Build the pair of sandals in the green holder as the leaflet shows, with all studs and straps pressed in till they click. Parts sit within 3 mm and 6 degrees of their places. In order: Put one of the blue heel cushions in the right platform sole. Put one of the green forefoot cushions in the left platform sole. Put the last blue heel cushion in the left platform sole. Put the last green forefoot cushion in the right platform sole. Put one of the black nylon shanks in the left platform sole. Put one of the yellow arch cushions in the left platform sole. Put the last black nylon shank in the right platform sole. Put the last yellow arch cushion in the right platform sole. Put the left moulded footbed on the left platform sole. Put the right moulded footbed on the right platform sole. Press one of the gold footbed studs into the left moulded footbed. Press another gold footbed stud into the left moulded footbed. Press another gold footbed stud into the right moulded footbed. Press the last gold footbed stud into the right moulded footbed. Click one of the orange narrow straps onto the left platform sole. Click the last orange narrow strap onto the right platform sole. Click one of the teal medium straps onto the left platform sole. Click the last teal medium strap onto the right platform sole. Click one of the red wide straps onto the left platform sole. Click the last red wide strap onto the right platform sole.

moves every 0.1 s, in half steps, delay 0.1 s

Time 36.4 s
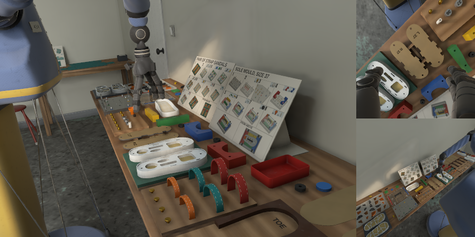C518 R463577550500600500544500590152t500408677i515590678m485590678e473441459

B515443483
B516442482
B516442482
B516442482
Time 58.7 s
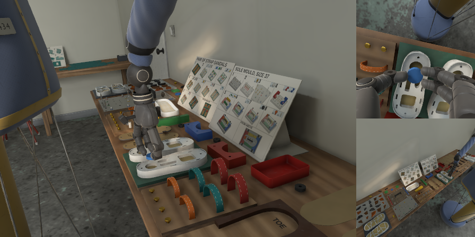C518 R467604477500600500452500588028t500472660i515520660m485524661e504462394

R496514501
R500504502
hold
R498498502
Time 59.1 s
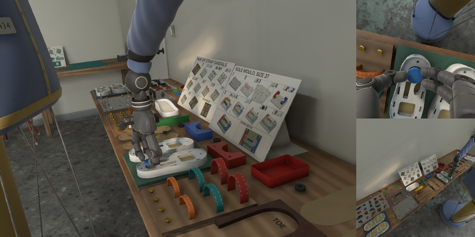C518 R466608477500600500452500588028t500472660i515520660m485524661e505465395

hold
R501502504
R501506506
R501508504
R498508502
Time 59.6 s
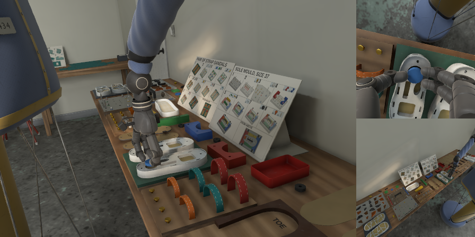C518 R467609477500600500452500588028t500472660i515520660m485524661e505466395

R498508502
R501506504
R499504504
hold
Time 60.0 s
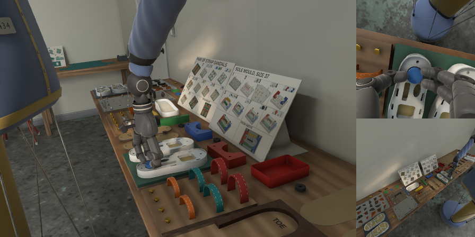C518 R467610478500600500452500588028t500472660i515520660m485523660e505467395

R496502503t500511494i500494498m500490495
R496502501
R498502498500500500500
R500502498
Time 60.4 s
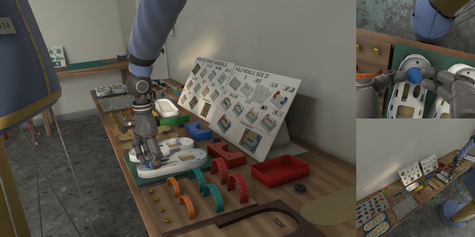C518 R466611478500600500452500588027t500472660i515520660m485523660e505468396

R500502500
R498504502
hold
hold
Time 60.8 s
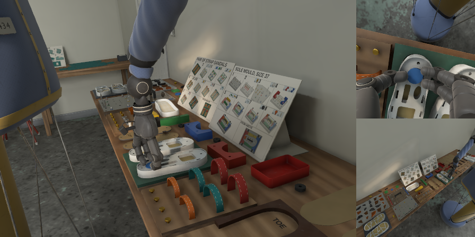C518 R467612477500600500452500588027t500472659i515520661m485524660e505469395

Rt500509496i500495498m500492497
Rt500503499i500498500m500497499
R498498502t500499500i500501500m500501500
Rt500498500i500502500m500502500
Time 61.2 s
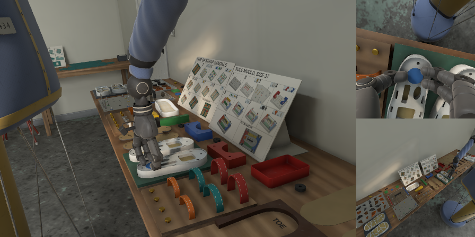C518 R467612477500600500452500588028t500472659i515520661m485524660e505469395

Rt500496500i500504500m500504500
Rt500495500i500505500m500505500
Rt500492501i500510500m500507500
Ri500508499m500507500
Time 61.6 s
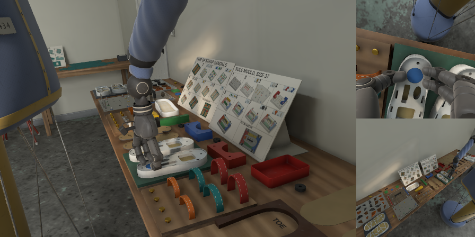C518 R467612477500600500452500588033t500469659i515524661m485527660e505469395

Rt500495500m500507500
Ri500504499
Rt500498501i500502500m500502501
R498500502t500501501i500499499m500498500
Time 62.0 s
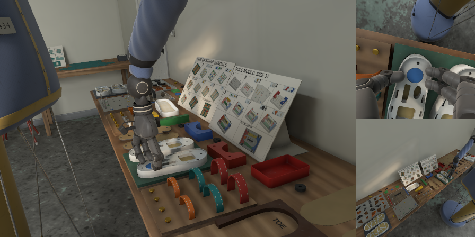C518 R467612477500600500452500588044t500465658i515530660m485532659e505468395

Rt500505500i500495499m500495499
Rt500508498i500493498m500492498
Rt500501500i500502501m500501501
hold
hold
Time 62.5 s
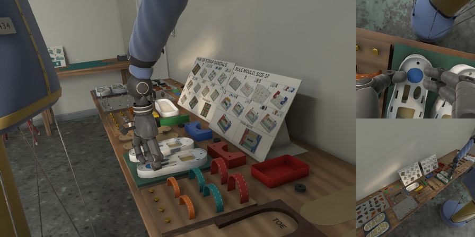C518 R467612477500600500452500588034t500470657i515526658m485527658e505469395

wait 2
Ri500502501m500502501
Rt500499501
Rm500503501
hold
R498498502t500496501i500505501m500506501
R498488502t500490507i500510507m500510507
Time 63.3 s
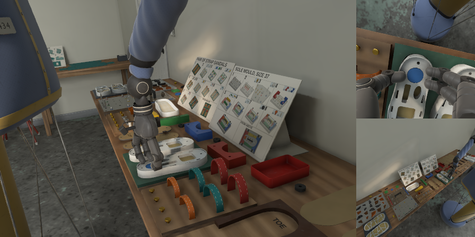C518 R467612477500600500452500588040t500468659i515530660m485531660e505469395

R498476502t500487509i500511508m500511508
R498460502t500493506i500509508m500510509e497468492
R496448503t500500501i500502503m500502503e496456489
R498438502t500501500m500498500e494452487
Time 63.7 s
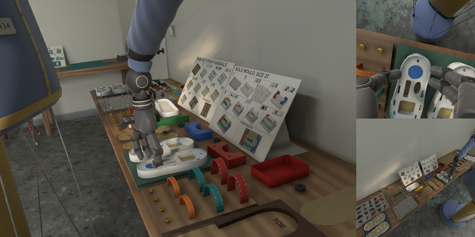C518 R467606477500600500452500588064t500457667i515542669m485543669e505465394

R498436502t500502500i500498499e493448485
R498446502t500501499e492456491
R498460502t500501500
R498478502
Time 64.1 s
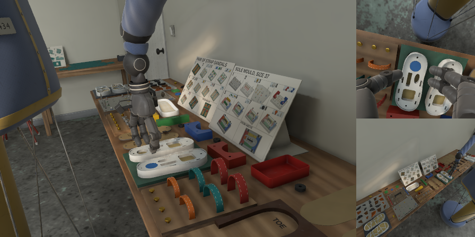C518 R467594477500600500452500588059t500459666i515540668m485540668e503454393

hold
R498498502
hold
R498498502
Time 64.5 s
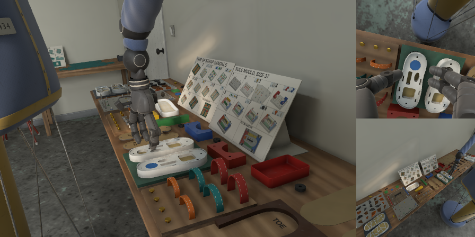C518 R467592478500600500452500588059t500459667i515540668m485540668e503452393

B500502501
B499507503
B498513505
B497519507
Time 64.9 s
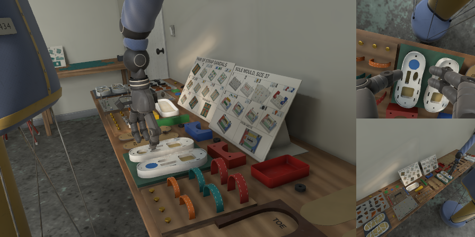C518 R467592480500600500451500587059t500459667i515540668m485540668e503452395

B496524510
B495529512
B495534514
B494540516
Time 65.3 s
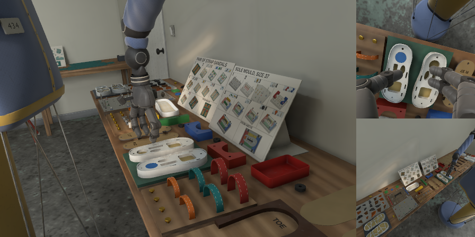C518 R465592495500600500449500586059t500459667i515540668m485540668e504452409

B493545519
B492549521
B491553522
B491557523
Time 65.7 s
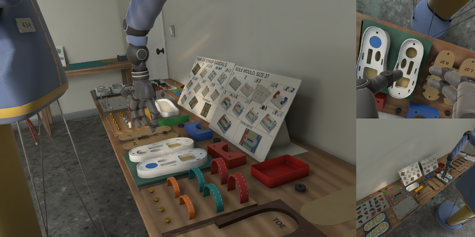C518 R462592521500600500444500583059t500459667i515540668m485540668e506452436

B490561525
B489564527
B489567528
B488569528
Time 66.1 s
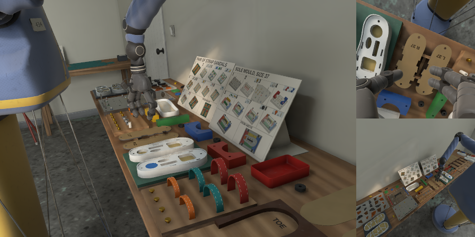C518 R455592555500600500438500578059t500459667i515540668m485540668e505452473

B488571529
B488573530
B487574531
B487575531
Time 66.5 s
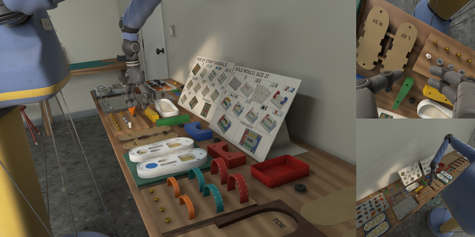C518 R444592594500600500431500572059t500459667i515540668m485540668e501452516

B487575531
B487575531
B487574531
B487573530
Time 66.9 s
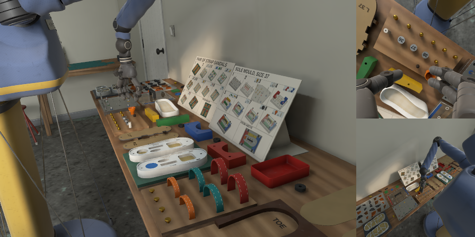C518 R429592634500600500425500566059t500459667i515540668m485540668e493452561

B488572529
B488571529
B488568528
B489565527
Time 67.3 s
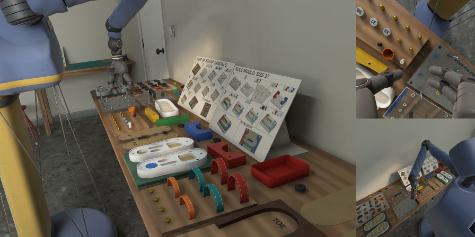C518 R411592671500600500419500559059t500459667i515540668m485540668e481452604

B490562526
B490558524
B491555522
B492551521
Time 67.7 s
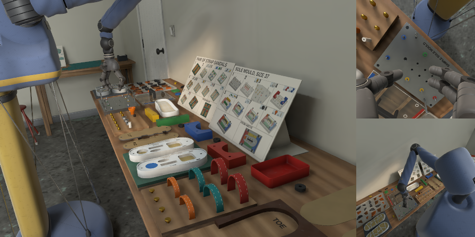C518 R393592701500600500415500553059t500459667i515540668m485540668e468452640

B492546519
B493541517
B494537515
B495532513
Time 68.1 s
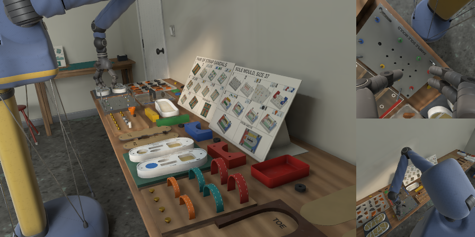C518 R379592722500600500412500548059t500459667i515540668m485540668e456452667

B496526511
B497521509
B498516507
B499509504
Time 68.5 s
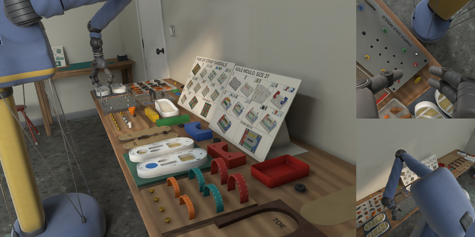C518 R370592734500600500411500545059t500459667i515540668m485540668e449452682

hold
hold
hold
hold
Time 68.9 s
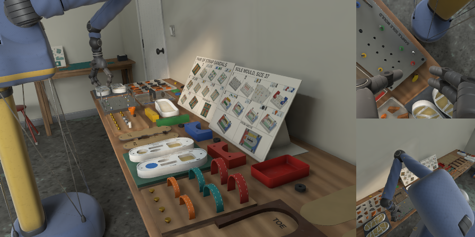C518 R370592735500600500411500545059t500459667i515540668m485540668e447452685

hold
hold
R520498498500506500500
R546498496500512500500
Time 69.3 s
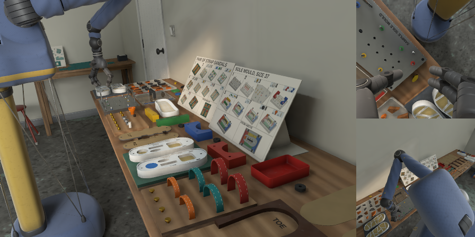C518 R370592735500600500411500545059t500459667i515540668m485540668e447452685

R576498492500518500500
R594498491500522500500e534494418
R604498493500524500500e531492415
R606498492500526498500e529496415
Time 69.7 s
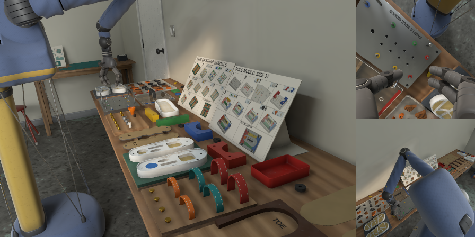C518 R390592733499600500419500559059t500459667i515540668m485540668e455450668

R608498492500528498500e525500418
R608496492500528498500e522500423
R610498492500526498500e519500427
R610500490500526498500e515502436
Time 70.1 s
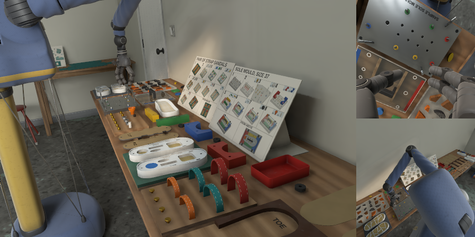C518 R414592732500600500433500574059t500459667i515540668m485540668e459450652

R610498490500526498500e513502439
R608496492500526498500e511504447
R608498492500528498500e509506451
R610498492500528498500e508508456
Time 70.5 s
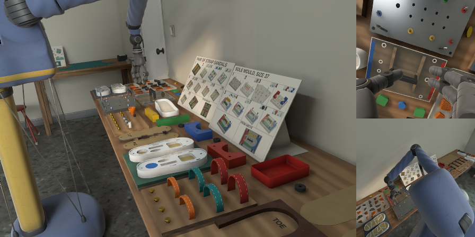C518 R435592730500600499446500584059t500459667i515540668m485540668e461450643

R610498490500526498500e507510462
R610496490500526498500e506510466
R608498492502526498500e504510477
R608498490500528498500e503512485
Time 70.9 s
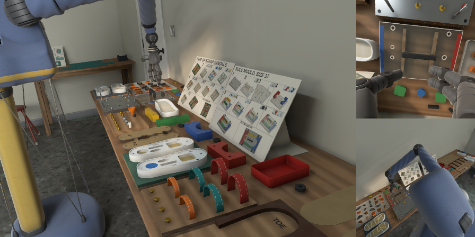C518 R459592728499600500464500593059t500459667i515540668m485540668e463452635

R610496492500528498500e503514493
R608500492500526498500e504520497
R602512491500524498500e504530501
R592526493502520498500e504534511
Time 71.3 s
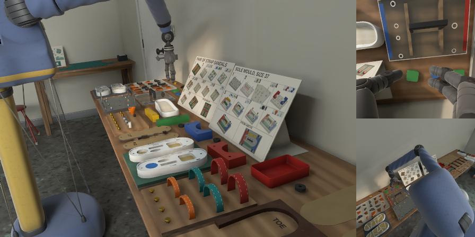C518 R483593726499600500484500599059t500459667i515540668m485540668e463454633

R562544495500512498500
R532550498499504496500
R508544501
R498530500
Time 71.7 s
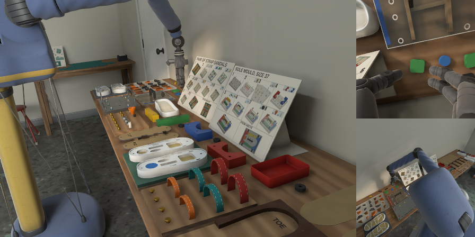C518 R495602725499600499491501600059t500459667i515540668m485540668e464461635

R496512501
hold
hold
R498498500
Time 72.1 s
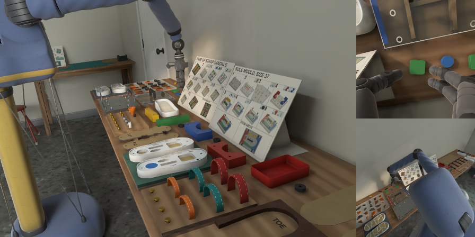C518 R495605725500600500491500600059t500459667i515540668m485540668e464464636

hold
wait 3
R499514508500496500500
R500532512502494500500
R500546510500494500500
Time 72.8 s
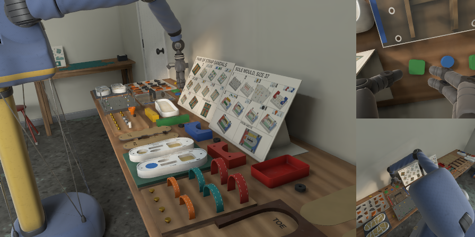C518 R496608726500600500489500599059t500459667i515540668m485540668e464465637

R499546506500498500500e498532525
R496538503
R498524500
R498510498
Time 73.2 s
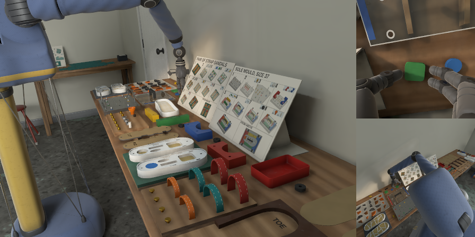C518 R496617727499600500488500599059t500459667i515540668m485540668e464471641

hold
hold
hold
R498500502
R498504502
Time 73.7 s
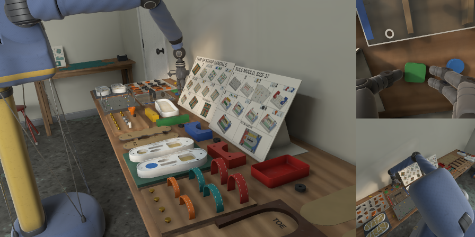C518 R496618727500600500488500599059t500459667i515540668m485540668e464472641

R498506500
R498504500
R496502501
R496502501
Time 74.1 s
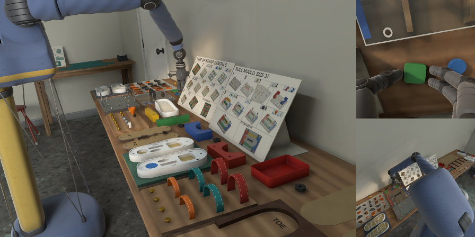C518 R496620727500600500488500599059t500459667i515540668m485540668e464473641

R498496500
R496496501t500499500
hold
hold
R498496500
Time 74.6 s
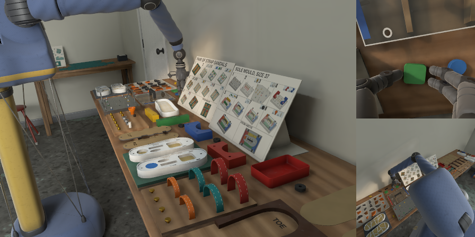C518 R496620727500600500488500599059t500459666i515540668m485540668e464473641

hold
Rt500502498i500496495m500496495
R498498500500498498500t500505492i500495492m500494492
R496500501t500505493i500495493
R496500501t500503495i500495497m500496497
Ri500495499m500496499
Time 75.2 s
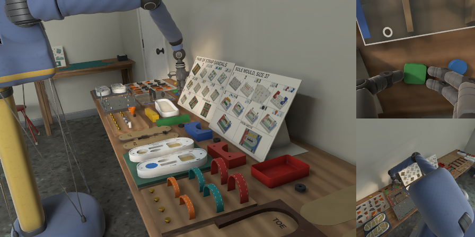C518 R496620727500600500487500599049t500463660i515535661m485535661e464473641

Rt500501500m500495500
Rt500502500i500495500m500495500
Rt500503500i500495500m500495500
Rt500499501i500499500m500499500
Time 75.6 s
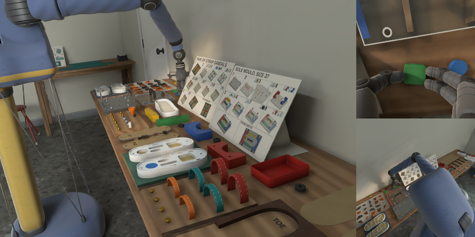C518 R496620727500600500487500599043t500464659i515530660m485530660e464474641

Rt500503500i500498499m500498499
Rt500507498i500495497m500495497
Rt500510497i500493497m500493497
hold
Rt500510495
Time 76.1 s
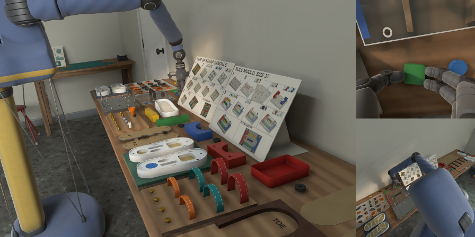C518 R496620727500600500487500599042t500465660i515529660m485529660e464473641

R498484500
R496466501
R494442499m500492497
R485426495
R461420487e500452469
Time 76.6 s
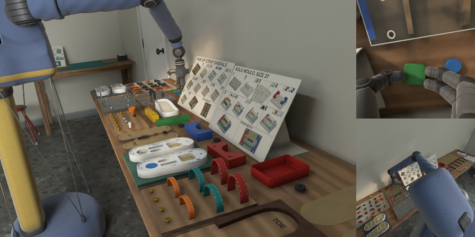C518 R496614727501600500487500599042t500465659i515529660m485529660e464470639

R431430478e500452457
R409452470e501470451
R398476464e501482451
R399494450e501496451
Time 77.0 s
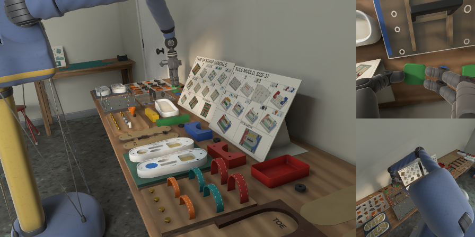C518 R483600723501600501487500599042t500465659i515529660m485529660e464459629

R409498438498502502500e501498439
R432498419500508502500e498502425
R455498402500516502500e496506403
R480498392498522502500e492508394
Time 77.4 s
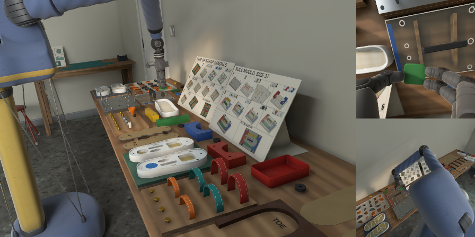C518 R465599709502600501490500599042t500465659i515529660m485529660e464458616

R498498389498522502500e487504395
R508498391498522502500e482504393
R510496390500522502500e476506393
R510496390498522500500e473508389
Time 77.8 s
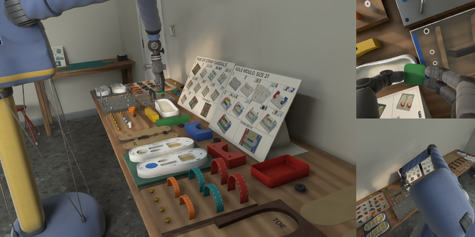C518 R464600686501600501506499600042t500465659i515529660m485529660e462458593

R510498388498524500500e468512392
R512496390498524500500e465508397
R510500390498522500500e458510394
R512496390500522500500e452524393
